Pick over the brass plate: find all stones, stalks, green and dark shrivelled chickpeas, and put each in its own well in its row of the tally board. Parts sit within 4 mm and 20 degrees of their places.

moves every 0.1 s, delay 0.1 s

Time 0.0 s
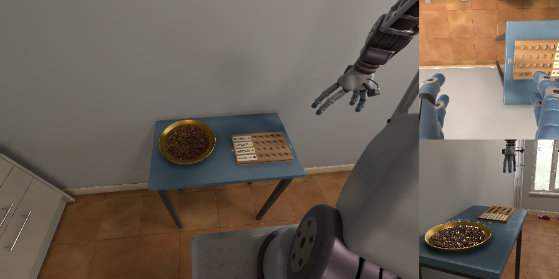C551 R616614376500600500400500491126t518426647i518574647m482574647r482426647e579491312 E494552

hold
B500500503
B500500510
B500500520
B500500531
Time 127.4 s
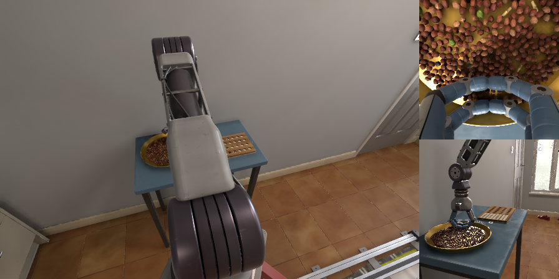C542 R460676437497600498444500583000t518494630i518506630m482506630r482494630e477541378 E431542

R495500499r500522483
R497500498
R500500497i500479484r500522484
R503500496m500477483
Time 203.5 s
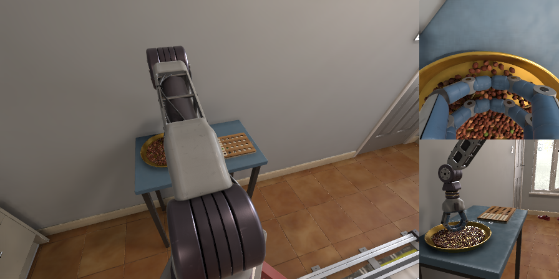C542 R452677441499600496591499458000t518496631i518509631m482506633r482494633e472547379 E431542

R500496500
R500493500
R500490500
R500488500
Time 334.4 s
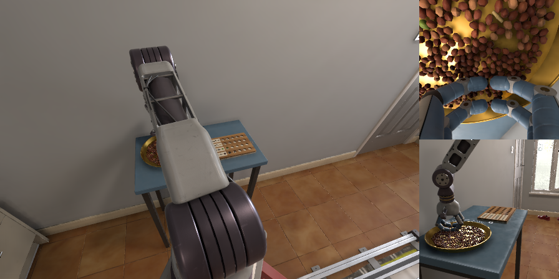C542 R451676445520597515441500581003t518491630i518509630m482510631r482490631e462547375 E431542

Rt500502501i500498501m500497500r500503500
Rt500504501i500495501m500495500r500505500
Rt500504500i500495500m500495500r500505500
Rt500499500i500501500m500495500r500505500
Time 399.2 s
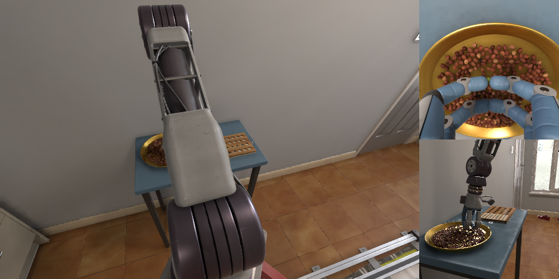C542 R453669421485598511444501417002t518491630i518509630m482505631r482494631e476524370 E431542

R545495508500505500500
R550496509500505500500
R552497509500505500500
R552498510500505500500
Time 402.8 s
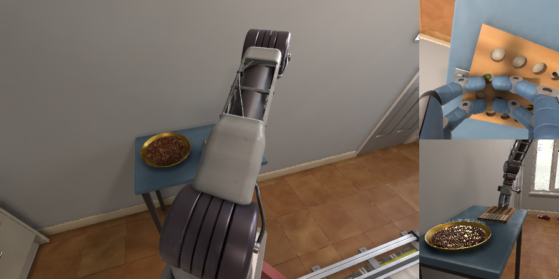C542 R550673438489598516419500441008t518488630i518512631m482512631r482489631e536537373 E431542

hold
hold
hold
hold
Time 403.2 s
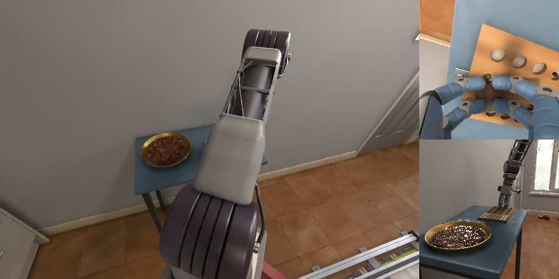C542 R550673438489598516419500441008t518488630i518512631m482512631r482489631e536537373 E431542

hold
hold
hold
hold
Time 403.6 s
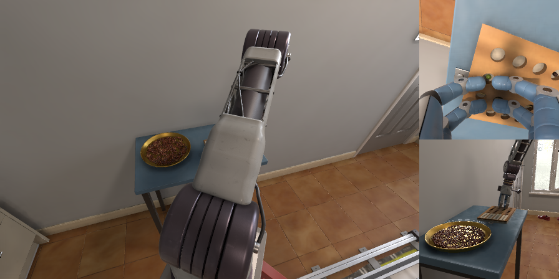C542 R550673438489598516419500441008t518488630i518512631m482512631r482489631e536537373 E431542

hold
hold
hold
hold
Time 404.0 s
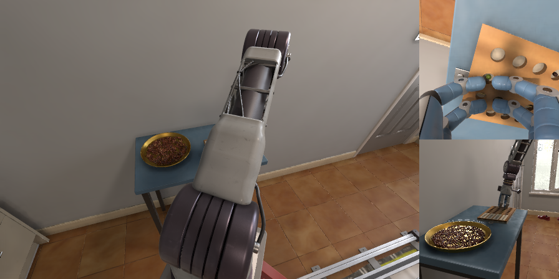C542 R550673438489598516419500441008t518488630i518512631m482512631r482489631e536537373 E431542

hold
hold
hold
hold
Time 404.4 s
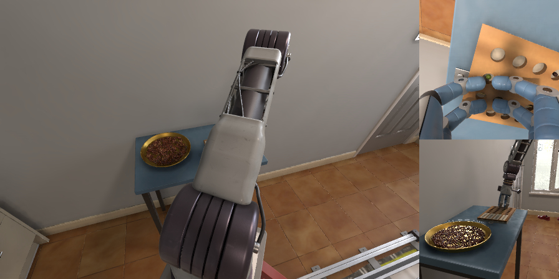C542 R550673438489598516419500441008t518488630i518512631m482512631r482489631e536537373 E431542

hold
hold
hold
hold
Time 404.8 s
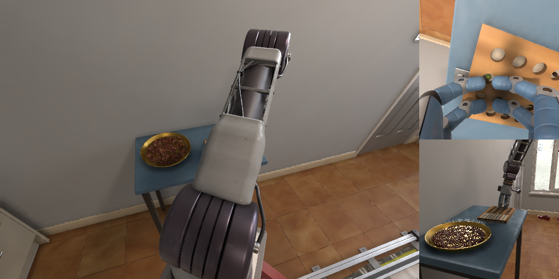C542 R550673438489598516419500441008t518488630i518512631m482512631r482489631e536537373 E431542

hold
hold
hold
hold
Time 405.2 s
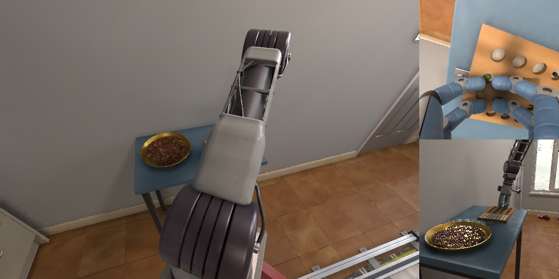C542 R550673438489598516419500441008t518488630i518512631m482512631r482489631e536537373 E431542

R495497500t500501500i500499500m500499500
R487493499
R476491499500499500500
R467490499500498500500
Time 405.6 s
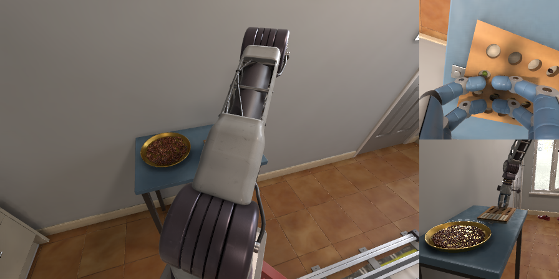C542 R547671438489598516419500441007t518489630i518511630m482511631r482489631e534535373 E431542

R457491498
R450493498500499500500
R447495498500498500500
R447495498
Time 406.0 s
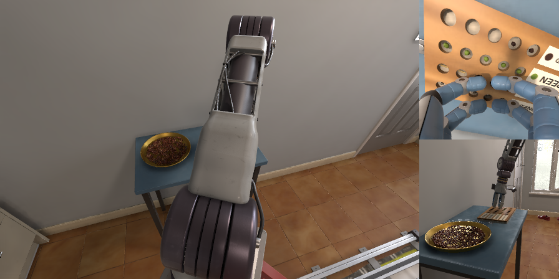C542 R529668437489598515420500440006t518489630i518511630m482511630r482489631e523529374 E431542

R447497497500498501500
R447498498
R447498498500499500500
R446499498500498500500
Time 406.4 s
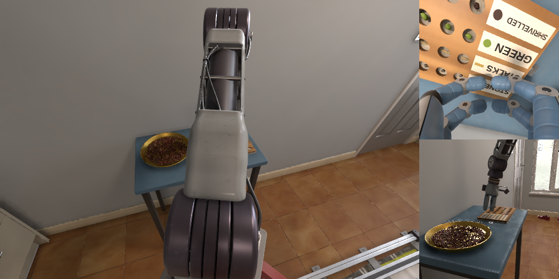C542 R506666436488598515422500438006t518489630i518511630m482511630r482489631e509526374 E431542

R447501498
R447501498499499501500
R446501498499498501500
R447502498500498500500
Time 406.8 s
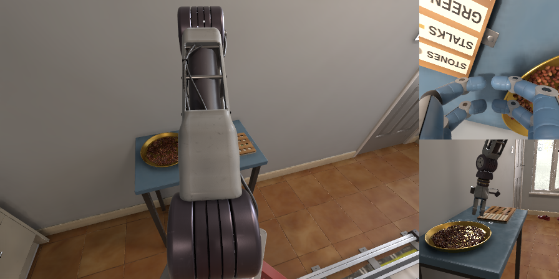C542 R485666436488598515423500436006t518489630i518511630m482511630r482489631e494525374 E431542

R447503498
R448504498500499500500
R453505498500498501500
R461505498
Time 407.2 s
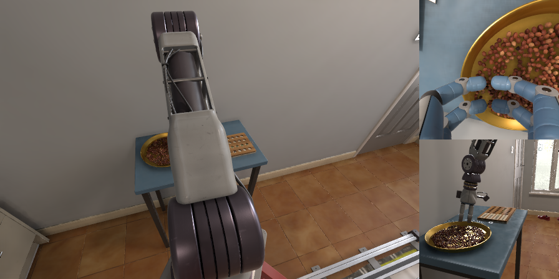C542 R459667435488598514425500434006t518489630i518511630m482511630r482489631e479528373 E431542

R471506499
R480506500
R491504500
hold
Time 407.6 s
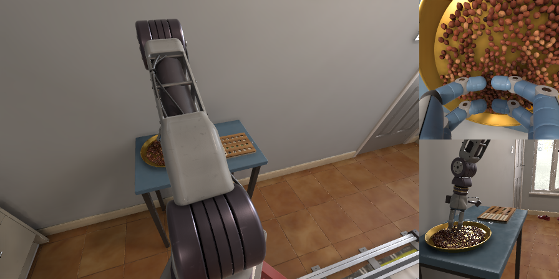C542 R446670434487598514425500433006t518489630i518511630m482511630r482489631e471532372 E431542

hold
R500500500
hold
hold
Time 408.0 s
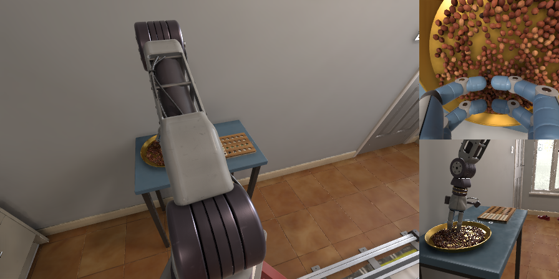C542 R445670434487598514425500433006t518489630i518511630m482511630r482489631e470532372 E431542

hold
hold
R500505500
R500510500500499499500
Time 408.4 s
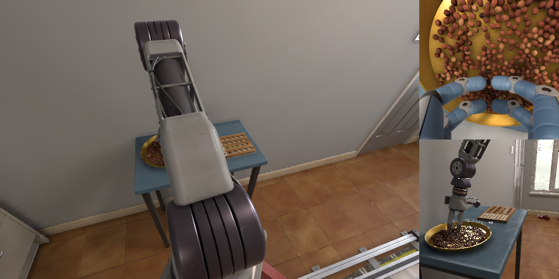C542 R445670434487598514425500433006t518489630i518511630m482511630r482489631e470532372 E431542

R500511500
R500509499
R501508500
R500506500
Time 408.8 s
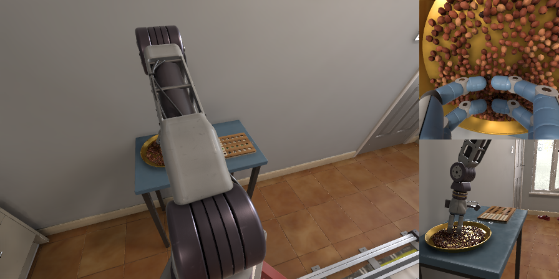C542 R445675434488598514426500433006t518489630i518511630m482511630r482489631e470535374 E431542

R500504500
R500503500
Rt500500501
Ri500501501
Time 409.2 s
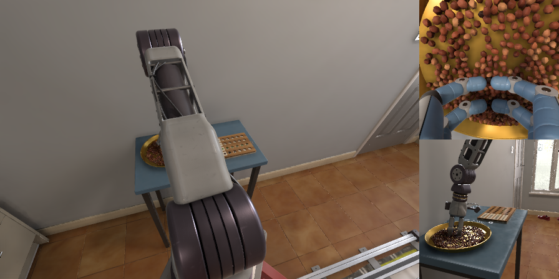C542 R445676434488598514426500433005t518489630i518510630m482511630r482489631e470537374 E431542

Rt500499501
Rt500499501
Ri500502501
hold
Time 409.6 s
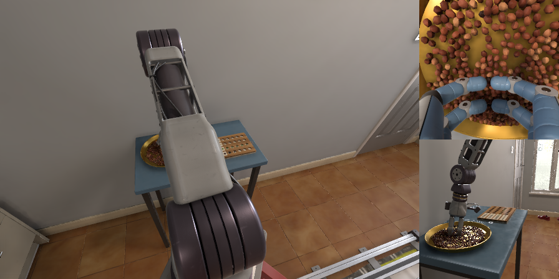C542 R445676434488598514426500433005t518490630i518510630m482511630r482489631e470537374 E431542

Ri500502502
Rt500498502
R500501499
R501500499
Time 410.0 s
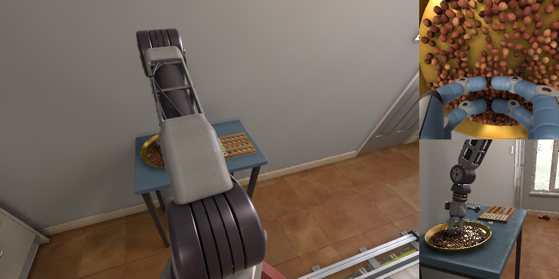C542 R445676434488598514426500433005t518490630i518511630m482511630r482489631e470537374 E431542

R501500499
R501501499
R500502499
R500503499t500499500
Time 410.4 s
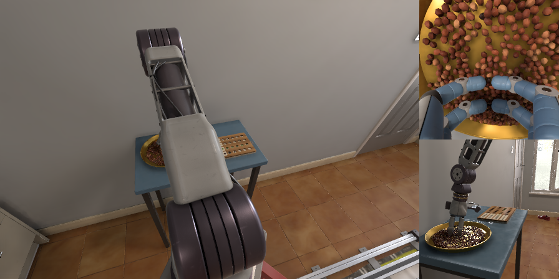C542 R446676434488598514426500433007t518489631i518511631m482511630r482489631e470536374 E431542

hold
hold
hold
Rt500500501i500501501
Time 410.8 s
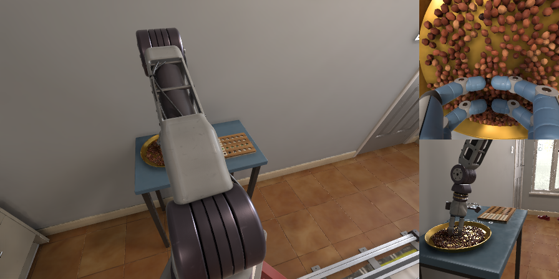C542 R446676434488598514426500433007t518488631i518511631m482511630r482489631e470536374 E431542

hold
hold
Rt500502500i500498500m500498500r500502500
Rt500505500i500495500m500495500r500505500
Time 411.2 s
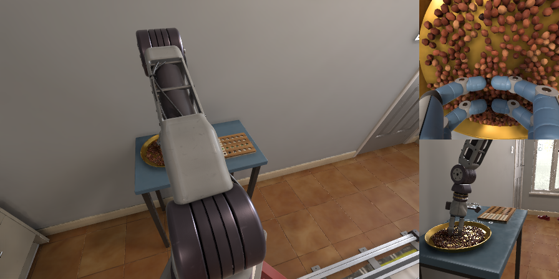C542 R446676434488598514426500433006t518489631i518511631m482511630r482489631e470536374 E431542

hold
R500502500t500499500i500500501m500495500r500505500
Ri500501500m500495500r500505500
Rm500495500r500506500
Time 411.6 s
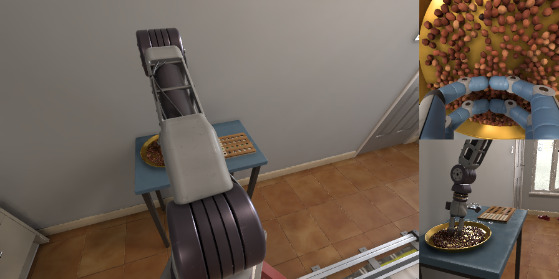C542 R446676434488598514426500433000t518492631i518508631m482507631r482493631e470536374 E431542

Rm500494499r500506499
Rt500501500i500498499m500496497r500504497
Rt500504499i500494498m500493495r500507495
hold
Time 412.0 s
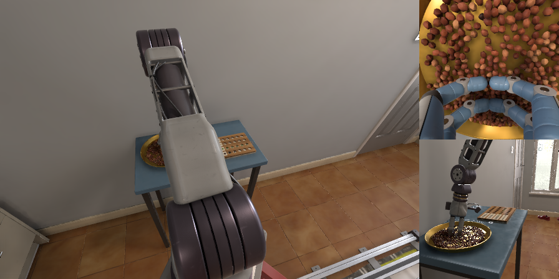C542 R446676434488598514426500433002t518490630i518509630m482506633r482494633e470536374 E431542

Ri500495498r500507495
Rm500493495
Rr500508495
hold
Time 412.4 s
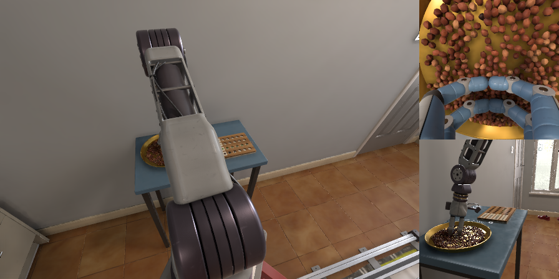C542 R446676434488598514426500433000t518492630i518508630m482505631r482494632e470536374 E431542

hold
R500498500
R500495500
R500492500
